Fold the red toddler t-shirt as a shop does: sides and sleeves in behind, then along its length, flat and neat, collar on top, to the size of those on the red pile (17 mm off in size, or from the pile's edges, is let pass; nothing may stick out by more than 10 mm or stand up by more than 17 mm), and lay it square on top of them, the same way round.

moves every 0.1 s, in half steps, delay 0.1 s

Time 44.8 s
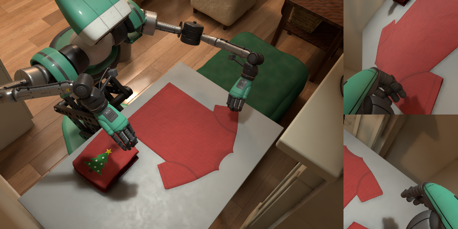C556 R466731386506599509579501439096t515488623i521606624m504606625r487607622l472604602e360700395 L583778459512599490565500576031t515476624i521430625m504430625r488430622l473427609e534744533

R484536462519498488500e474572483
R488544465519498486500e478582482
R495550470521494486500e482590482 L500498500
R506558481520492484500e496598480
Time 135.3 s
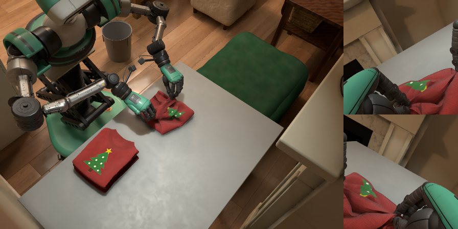C556 R490777441539592496573466441000t517546622i521558627m504552625r488548622l472550609e385730405 L511777467508592461433534566000t516461625i522449626m505449626r487453622l472451610e494759586

R491506507 L489504507498498498500
R496502502
L498500500500500500500
hold
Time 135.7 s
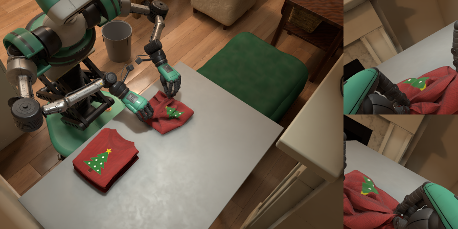C556 R488778442539592495572466440000t517546622i521558627m504552625r488548622l472550609e385731405 L509778468509591461433535565000t516460625i522449626m505449626r487453622l472451610e494759587

L500500500
R500496500 L502498500
R504488498 L506488497
R507476493502498500500 L509476493502500502500
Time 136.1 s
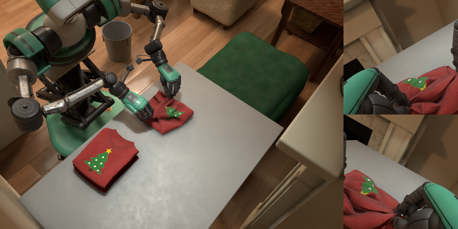C556 R488777442539592495572466440000t517546622i521558627m504552625r488548622l472550609e385731405 L510778468509592461433534566000t516461625i522449626m505449626r487453622l472451610e494759587

R511470491502498502500e500478500 L511468491
R513468489 L513466489502500502500
R515468490502500502500 L515466488502502502500e512486481
R515466488502500502500 L517466488502502504500e512482479
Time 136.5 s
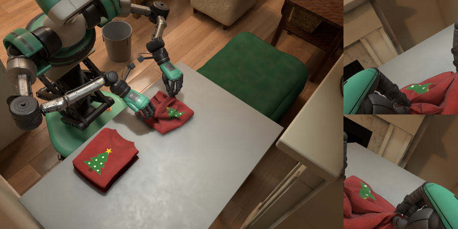C556 R491771439538592497573468440000t517546622i521558627m504552625r488548622l472550609e385727405 L512771466507592463433532567000t516461625i522449626m505449626r487453622l472451610e496757583

R515464486502498502500 L519466486502500504500
R518466484502498504500 L520466484502500504500
R522464482504500504500 L522464482502502502500
R524464481504500504500 L524462479502502504500
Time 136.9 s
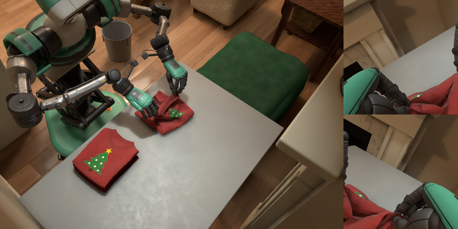C556 R494765437536593498574470440000t517546622i521558627m504552625r488548622l472550609e386724406 L516765463505593464433530568000t516461625i522449626m505449626r487453622l472451610e498755577

R524462479502498502500 L528462477504500504500
R526460477502498502500 L527462473504500504500
R529464473502498504500 L529464471504502504500
R531466471504498504500e515482508 L531468471502502504500
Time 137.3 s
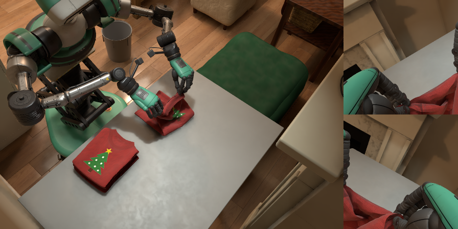C556 R500757432534594501576474440000t517546622i521558627m504552625r488548622l472550609e388721407 L522757457502595467433525569000t516461625i522449626m505449626r487453622l472451610e501752568

R533474470504498504500 L535476470502502504500
R531480471502498504500 L533482470502502504500
R533486470502498504500 L533488468504502504500
R533490470502498504500 L533492468504502502500
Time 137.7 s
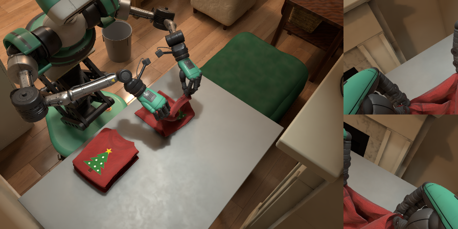C556 R506753427531595504577477441000t517546622i521558627m504552625r488548622l472550609e392719409 L528753452499595469433522571000t516461625i522449626m505449626r487453622l472451610e502749559

R531492473502498504500 L533494470504502502500
R531494473502496504500 L533494472504502504500
R529494475502496504500 L531494473504504504500
R529496475502498504500e528494515 L529496475
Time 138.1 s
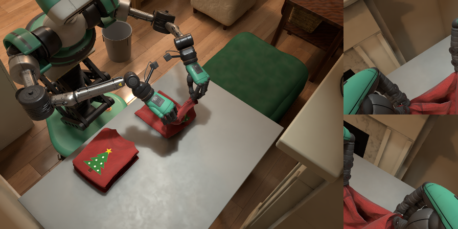C556 R512751421528596507579481442000t517547622i521558627m504552625r488548622l472550609e397720411 L535752446496596473434518573000t516460625i522449626m505449626r487453622l472451610e501745550

R527496475502498504500 L527496475502502502500
R527494475502498504500 L527496475504502502500
R526498477502498504500 L525496475504502502500
R524498479500498502500 L524500477502502502500
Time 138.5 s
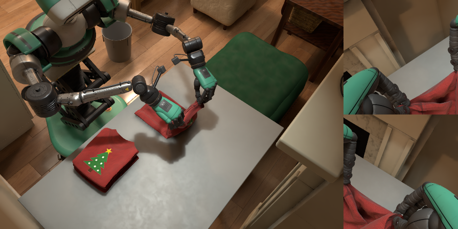C556 R519751415524597509581485443000t517547622i521558627m504552625r488548622l472550609e403719414 L542751440493597476435514575000t516460625i522449626m505449626r487453622l472451610e500742542

R515498488500498502500 L515500486
R506496495
hold
L500498502
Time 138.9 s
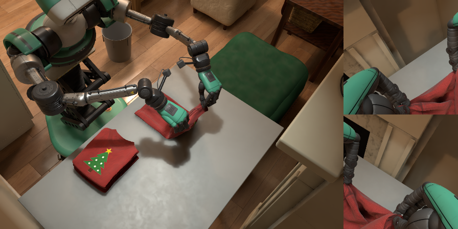C556 R521751413523597510582486444000t517547622i521558627m504552625r488548622l472550609e405719416 L544751438493597476436514575000t516460625i522449626m505449626r487453622l472451610e500740540

hold
R500500500
hold
hold
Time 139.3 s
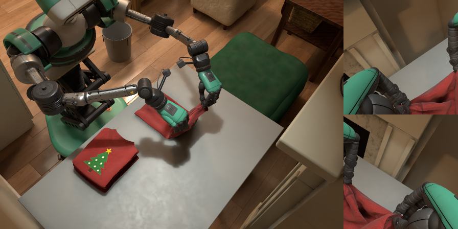C556 R521751413523597510582486444000t517547622i521558627m504552625r488548622l472550609e405720416 L544751438493597476436514575000t516460625i522449626m505449626r487453622l472451610e500740540

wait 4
R496498502 L496498502 B501500500
R494498505 L494498505 B503500500
R490498505 L493500507 B505500500
R491500507 L491500507 B507500500
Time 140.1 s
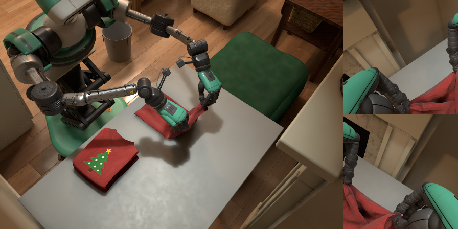C556 R520751414523597510582486444000t517547622i521558627m504552625r488548622l472550609e405719415 L544751438493597476436514575000t516460625i522449626m505449626r487453622l472451610e501741540

R487500507 L487500509 B508500500
R485500510 L485498512 B509500500
R481500512 L483500512e506500519 B510500501
R480498516 L479498514 B512500501
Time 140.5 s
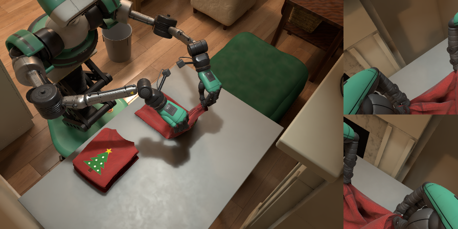C556 R520751414523597510582486444000t517547622i521558627m504552625r488548622l472550609e405719411 L543751438493597476436514575000t516460625i522449626m505449626r487453622l472451610e504742541

R477498514 L480498516 B514500501
R478500516 L478500516 B515500500
R476500517e479492490 L478498516 B515500500
R474500519 L474498519 B516500500
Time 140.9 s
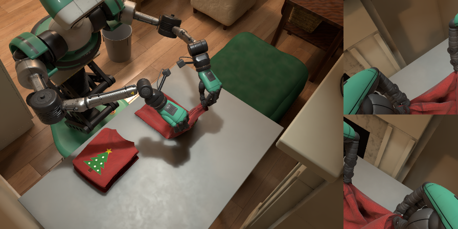C556 R521751413523597510582486444000t517547622i521558627m504552625r488548622l472550609e406719405 L544751438493597476435514575000t516460625i522449626m505449626r487453622l472451610e510743543

R472498519 L472498519 B516500501
R472500521 L472500519502502500500 B517500501
R472500519 L474500519 B517500500
R472498521 L472498521 B518500500
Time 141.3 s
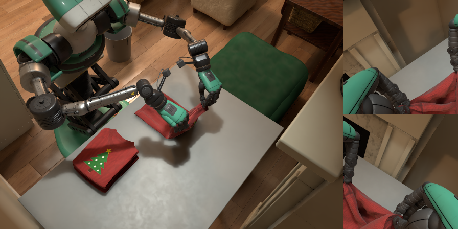C556 R521751414523597510582486444000t517547622i521558627m504552625r488548622l472550609e407718399 L544751438493597477436514576000t516460625i522449626m505449626r487453622l472451610e516745543

R472498519 L472500521 B518500500
R472498521 L472498521 B518500501
R472498521 L472498519 B517500501
R472500521e481494494 L472498519 B517500501
